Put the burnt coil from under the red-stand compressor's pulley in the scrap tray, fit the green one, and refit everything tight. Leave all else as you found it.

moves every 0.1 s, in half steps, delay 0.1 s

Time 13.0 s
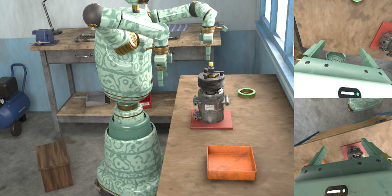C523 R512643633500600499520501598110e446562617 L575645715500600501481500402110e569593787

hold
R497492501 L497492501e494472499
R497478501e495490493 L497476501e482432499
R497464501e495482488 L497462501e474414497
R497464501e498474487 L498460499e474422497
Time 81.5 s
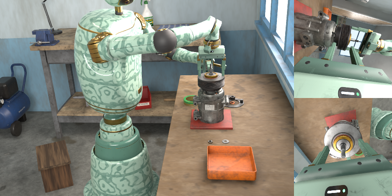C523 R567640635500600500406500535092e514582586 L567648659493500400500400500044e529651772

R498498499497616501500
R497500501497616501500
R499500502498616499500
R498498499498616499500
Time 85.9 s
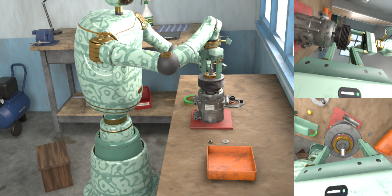C523 R566640634500600500537500407092e516606587 L567648659493500400500400500044e529651773

R499498502500612500500
R498498499500616500500
R498498499500616500500
R500498500500616500500
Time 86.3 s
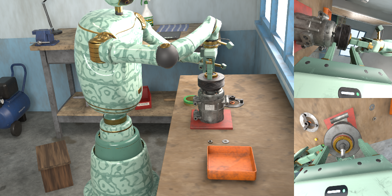C523 R566640635500600500453500412092e515597585 L567648659493500400500400500044e529651773

R499498502499616502500
R499500502497616501500
R500500500498616499500
R498498499498614499500
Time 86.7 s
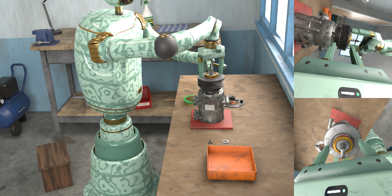C523 R567640635500600500402500480092e514588585 L567648659493500400500400500044e529651773

R497498501500616500500
R499498502500616500500
R500498500498614499500
R498498499498614499500
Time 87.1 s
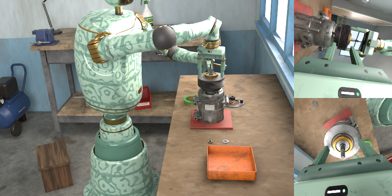C523 R567640635500600500422500563092e513580586 L567648659493500400500400500044e529651773

R497498501498616499500
R499498502498616499500
R500498500498616499500
R500498500500616500500
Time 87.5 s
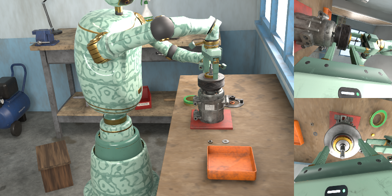C523 R567640635500600500499500600092e512571590 L567648659493500400500400500044e529651773

R499498502500616500500e496476514
R500498500498614499500e499488509
R500498500498614499500e500494504
R497498501498608499460e499496502
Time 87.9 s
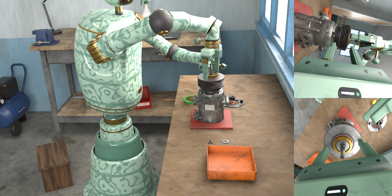C523 R567640635500600500577500564092e512568592 L567648659493500400500400500044e529651772

R497500501500568500460
R500500500500524500460
R500498500500502500487
hold
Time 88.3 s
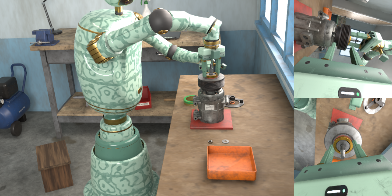C523 R567640635500600500592500538056e511567592 L567648659493500400500400500044e529651772

hold
R500498500500450500500
R500498500500400500500
R500498500502384501500
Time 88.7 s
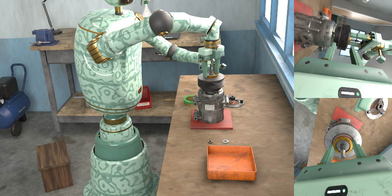C523 R567640635500600500573500569056e512571590 L567648659493500400500400500044e529651773

R500498500502382501500
R500498500503380499500
R499498502503382499500
R499498502503382502500
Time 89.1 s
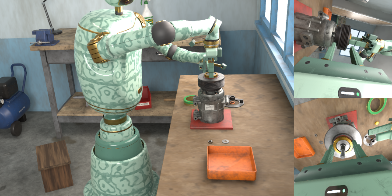C523 R567640635500600499491501600056e513580587 L567648659493500400500400500044e529651773

R499498502503382502500
R499498502504382500500
R499498502503382499500
R499498502502384501500
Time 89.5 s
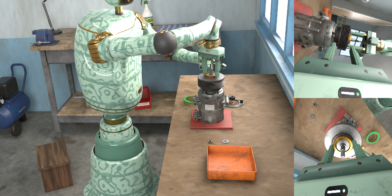C523 R567640635501600500417501555056e514588585 L567648659493500400500400500044e529651773

R499498502502384501500
R499498502501382503500
R499498502501382503500
R499498502501382503500
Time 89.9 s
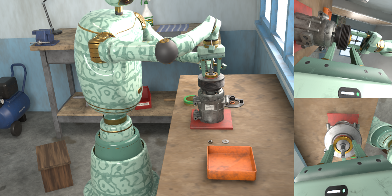C523 R566640635501600500405501470056e515597585 L567648659493500400500400500044e529651773

R499498502501382503500
R499498502501382503500e505544512
R499498502502384501500
R499498502500382500500e502528508
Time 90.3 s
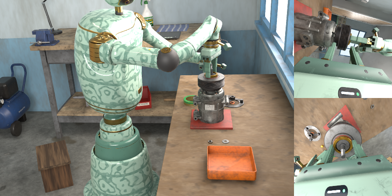C523 R566640635500600500464500407056e516605587 L567648659493500400500400500044e529651773

R499498502500382500500e499510502
R497500501502382501500e498504499
R498500499502390501500e498504499
R498500499502432501500
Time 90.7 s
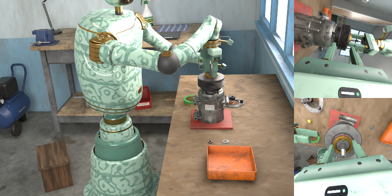C523 R566640635500600499548499412056e516607587 L567648659493500400500400500044e529651772

hold
R497500501502496501500
hold
R497500501502502501536
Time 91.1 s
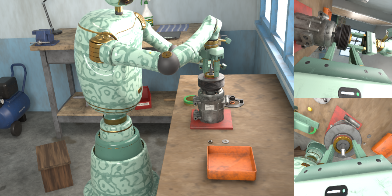C523 R566640635500600499557499418056e516607588 L567648659493500400500400500044e529651772

R497500501502508501500
R498500499502522501500
R500498500500560500500
R500498500500596500500
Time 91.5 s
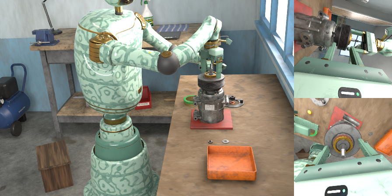C523 R566640634500600500537500407092e516605587 L567648659493500400500400500044e529651772

R499498502500610500500
R497498501498614499500
R498498499498616499500
R500498500500614500500
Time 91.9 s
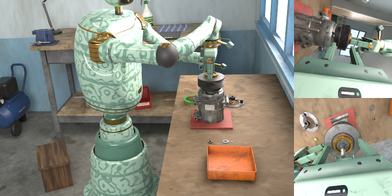C523 R566640635500600500454500411092e515596585 L567648659493500400500400500044e529651772

R499498502500614500500
R499498502500614500500
R498498499498616499500
R498498499498614499500
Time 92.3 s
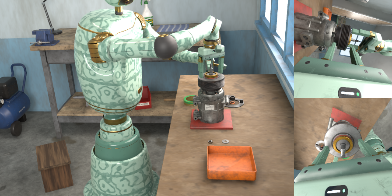C523 R566640635500600500402500479092e514588585 L567648659493500400500400500044e529651772

R499498502500614500500
R499498502500616500500
R500498500497614501500
R498498499497614501500
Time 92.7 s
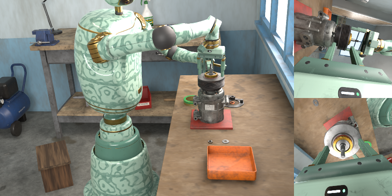C523 R567640635500600500421500561092e513579587 L567648659493500400500400500044e529651772

R498500499498616499500
R499500502498616499500
R499498502498614499500
R499498502498614499500
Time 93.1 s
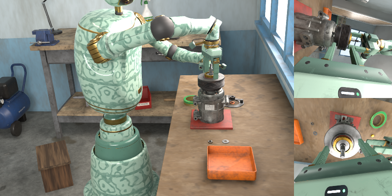C523 R567640635500600499497501600092e512571590 L567648659493500400500400500044e529651772

R498498499498614499500e494476510
R500498500499614497500e496490502
R500498500499614497500e498498499
R500498500500606500460e499496502
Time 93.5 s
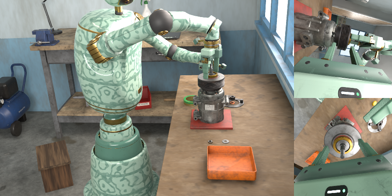C523 R567640635500600500575500566092e512568592 L567648659493500400500400500044e529651773

R499498502500566500460
R497498501500524500474
R499500502
hold
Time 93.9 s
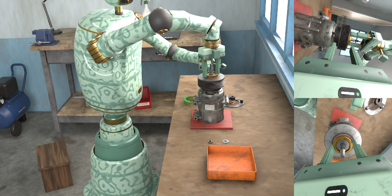C523 R567639635500600500591500541057e511567592 L567648659493500400500400500044e529651772

hold
R499500502500450500500
R499500502502400501500
R499500502502384501500
R499498502503382499500
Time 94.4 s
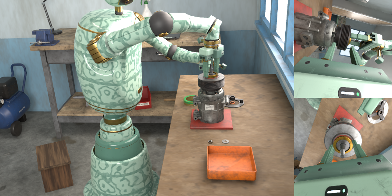C523 R567639635500600500562501578057e512573589 L567648659493500400500400500044e529651772

R499498502503380499500
R499498502503382502500
R499498502503382502500
R499498502504382500500
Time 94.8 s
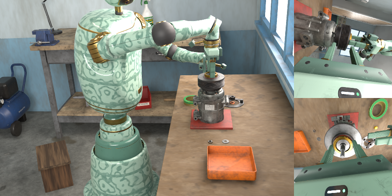C523 R567639635500600499478501598057e514581587 L567648659493500400500400500044e529651772

R499498502504384500500
R499498502503384502500
R499498502502384504500
R497498501502384504500
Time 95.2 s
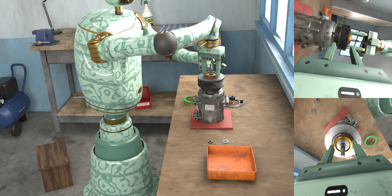C523 R567639635501600499410501544056e515590585 L567648659493500400500400500044e529651772

R498498499503382502500
R498498499502382501500
R500498500499384502500
R500496500500384500500
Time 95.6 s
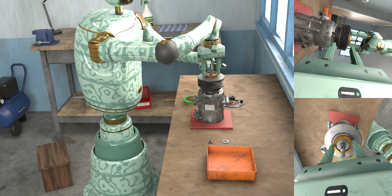C523 R566639635500600500409500458056e515598585 L567648659493500400500400500044e529651772

R500496500500382500500
R500496500500384500500e505540512
R500496500500384500500
R500496500500384500500e501516505
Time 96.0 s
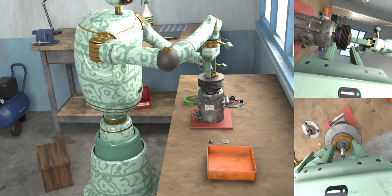C523 R566639635500600500475500403056e516606587 L567648659493500400500400500044e529651772

R500494500500384500500e500496500
R500490500502392501500e500494500
R497492501502432501500
R497498501500476500500
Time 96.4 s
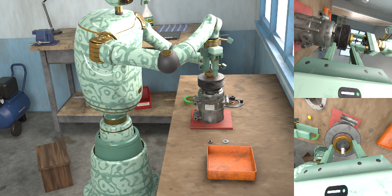C523 R566638634500600500553500415056e516606588 L567648659493500400500400500044e529651772

hold
hold
R497472501e500466496
R498448499e500440493
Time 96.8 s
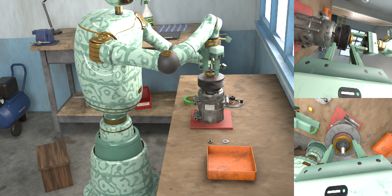C523 R566638635500600500557500418056e516604587 L567648659493500400500400500044e529651772

R500438500e502440501
R498440499
R491444488500502500500
R479456467500506500500e479452472
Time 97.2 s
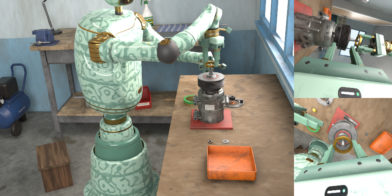C523 R566625634500600500557500418056e516592586 L567648659493500400500400500044e529651772

R462476441500508500500e459468442
R447496419500510500500
R442510409501512503500
R443518410501512503500
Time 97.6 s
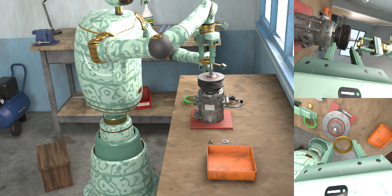C523 R557621620501600500551500414056e504589571 L567648659493500400500400500044e529651773

R447536419499510502500
R452556426499510502500 L499500495
R462578441499510502500 L492500461
R472592456500510500500 L487498430
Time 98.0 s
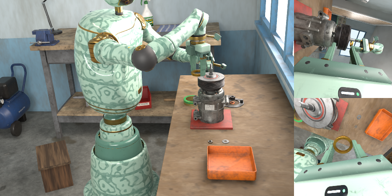C523 R546631603500600500544500410056e490598559 L567648658493500400500400500044e530652770

R479598467500512500500 L489496438
R483600474500512500500 L496498467
R484602479500510500500e466570492 L499500490
R484602479500510500500e465570496 L498498499
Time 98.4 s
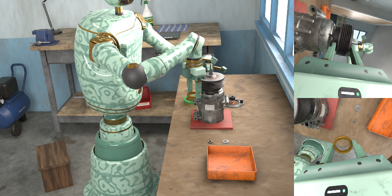C523 R542653596500600500536500407056e482613556 L565648647493500400500400500044e532653764

R485602478500510500500
R485602478499512497500
R488602481499512497500
R490598485500510500500
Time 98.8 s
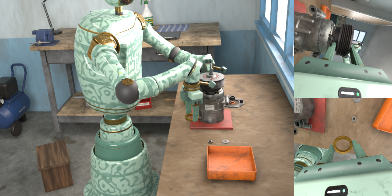C523 R539676591500600500528500404056e475625556 L565648647493500400500400500044e533652764

R493586492500508500500
R495570497501506498500
R497546501
R500526500
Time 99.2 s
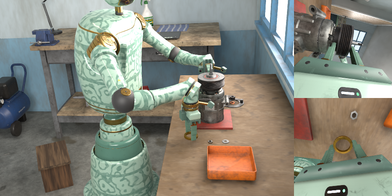C523 R538694589500600501523501403056e472632558 L565648647493500400500400500044e533652764

R500510500
hold
L498500499500500500484
hold
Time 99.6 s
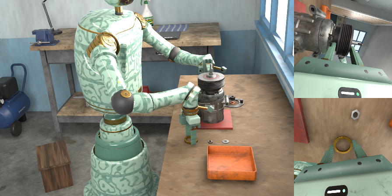C523 R538696589500600500523500403056e472633559 L565648647493500400500400500044e532652764

hold
hold
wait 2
R499502502500500500517
hold
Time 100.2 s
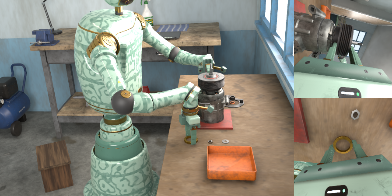C523 R538696589501600500523500403056e472633559 L565648647493500400500400500039e533652764

hold
hold
R500478500 L500494500498500499500
R502442501501500498500 L499484502496500500500
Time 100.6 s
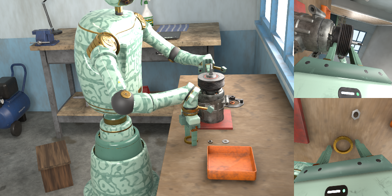C523 R538695589500600500523500403073e473632558 L565648647493500400500400500039e532652764

R504412505501500494532 L497462501493500500500
R506394510503498488500 L497432501
R510390515504498486500 L497414501
R512390519504498486500 L497404501491500499500e532454509
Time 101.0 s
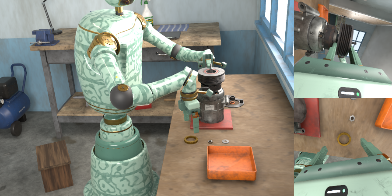C523 R539673591509600502524500403105e472623554 L565637647493500400500400500039e537646766

R514392520504498486500 L497402501e532450509
R514390520504498486500 L496402500e529452505
R514390520504498486500 L497416510e519460511
R513390521506498485500 L502440529494496499500e502476524
